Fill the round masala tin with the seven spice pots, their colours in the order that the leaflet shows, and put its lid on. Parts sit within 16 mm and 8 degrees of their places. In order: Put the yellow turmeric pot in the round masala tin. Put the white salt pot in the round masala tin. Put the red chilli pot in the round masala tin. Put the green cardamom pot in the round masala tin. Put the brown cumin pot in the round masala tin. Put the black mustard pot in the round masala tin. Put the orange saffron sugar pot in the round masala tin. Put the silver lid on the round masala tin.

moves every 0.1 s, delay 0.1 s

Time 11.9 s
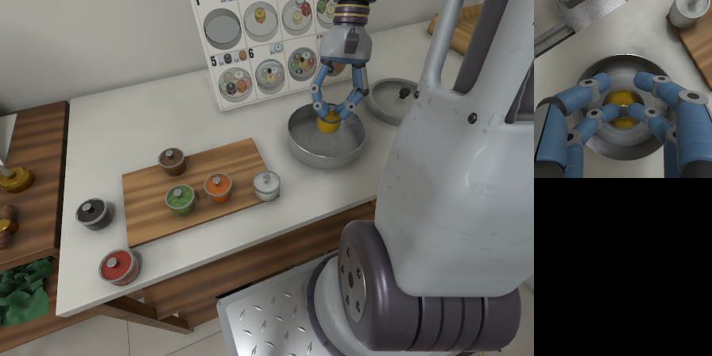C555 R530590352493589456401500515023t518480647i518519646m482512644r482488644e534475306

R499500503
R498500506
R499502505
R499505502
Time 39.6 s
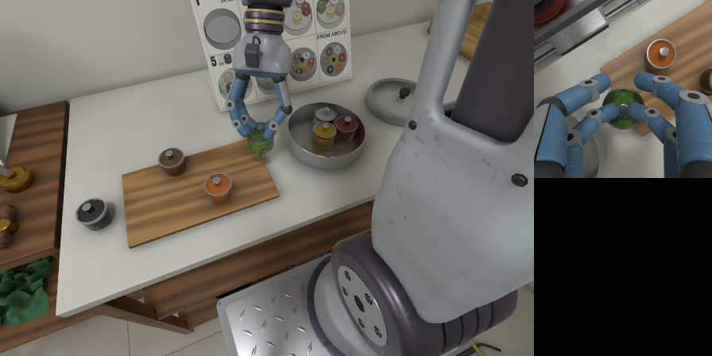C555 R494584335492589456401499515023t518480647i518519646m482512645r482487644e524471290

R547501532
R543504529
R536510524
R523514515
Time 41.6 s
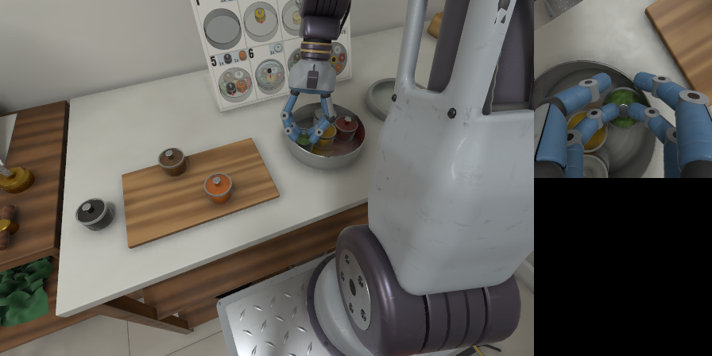C555 R517604349493590456401500515023t518480647i518519646m482512644r482488644e529479312

hold
Rm500491497r500509497
Rm500499500r500501500
Rt500499500m500501500r500499500
Ri500501500
Rt500498500i500502500m500501500r500499500
Rt500498500i500503500
Ri500502500m500501500r500499500
Ri500501500
Ri500499500
Rm500504500r500497500
R500496500i500499500m500505501r500495501
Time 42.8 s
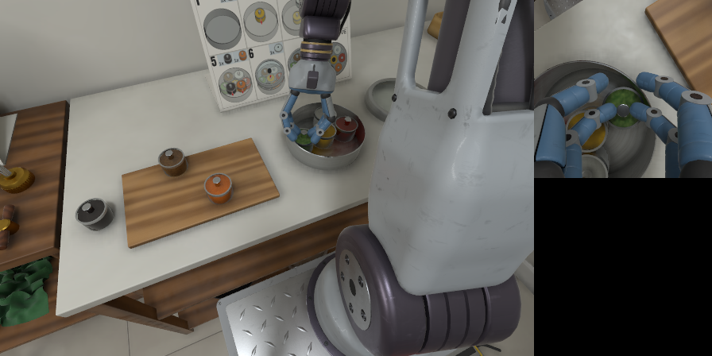C555 R517604349493590456401500515028t518478647i518522646m482515645r482485645e529479312

R500489500i500501500m500505501
R496481500i500501500m500504501r500496501
R489475498
R476476494r500498501
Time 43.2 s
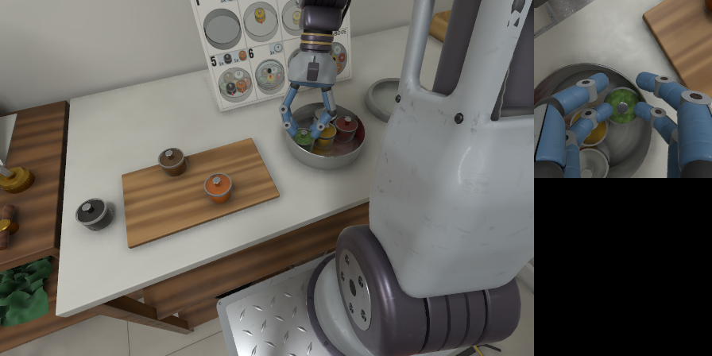C555 R516599349493590457401500515028t518478647i518522646m482520646r482480646e529477309

R461483490
R449491488
R444496487
R444499486
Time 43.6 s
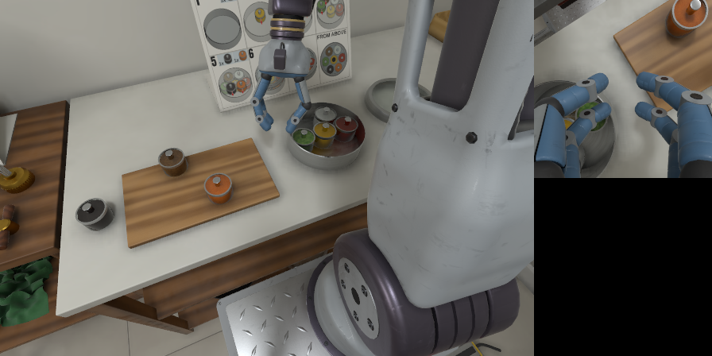C555 R499592345494590456401500515028t518478647i518522646m482521646r482478647e524475303

R443501486
R443501486
R443501486
R443500487
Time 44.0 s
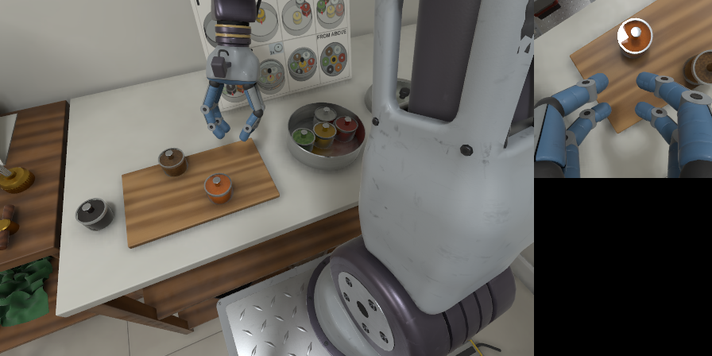C555 R477592339494590456401501514028t518478647i518522646m482521646r482478647e516476302

R442500487
R445501487
R448503487
R458506490
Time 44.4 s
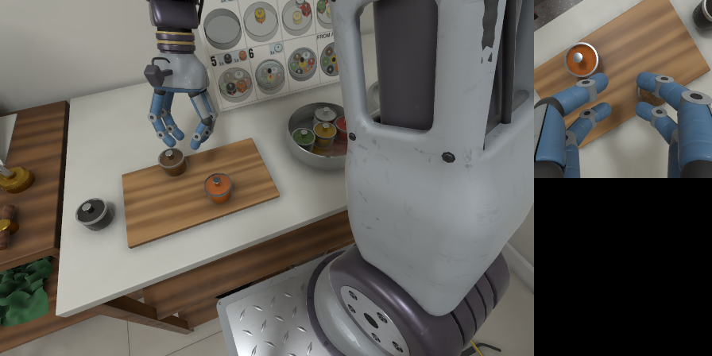C555 R454592334494590456401501514028t518478647i518522646m482521646r482478647e506478302

R471508494
R485508497
hold
hold
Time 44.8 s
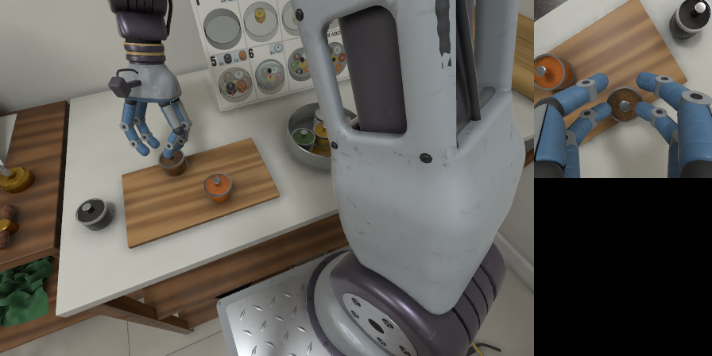C555 R444595331494590456401500514028t518478647i518522646m482521646r482478647e499481303

hold
hold
R500508500t500502500i500499500m500499500r500502500
R500515501t500503499i500497499m500497499r500504499
R500517501t500511496i500485495m500486495r500515495
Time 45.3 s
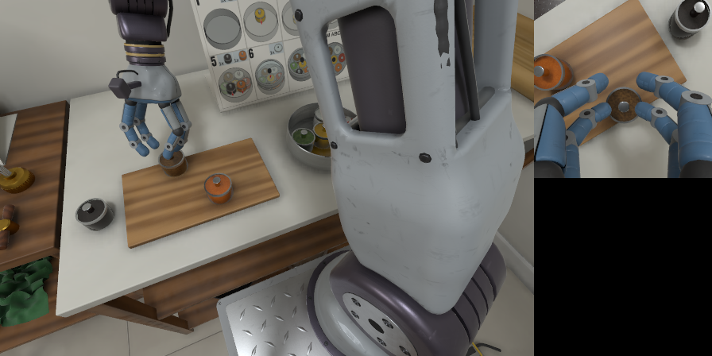C555 R444596331493590456401500515028t518478647i518522646m482521646r482478647e498481304

R500512501t500501500i500498500m500499500r500501500
R500508500t500506498i500492498m500493498r500508497
Rt500496502i500506503m500506503r500493503
Rr500495502
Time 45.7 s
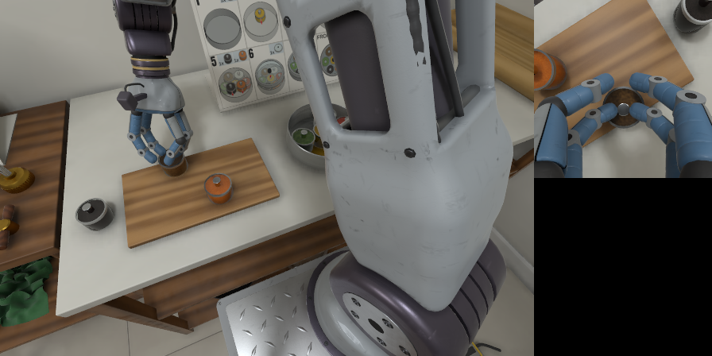C555 R444602331494590456401500515015t518484645i518515645m482515644r482485645e496483306

Rm500506503r500493503
Rm500503501r500497501
Rt500499500m500483494r500517494
Rm500482493
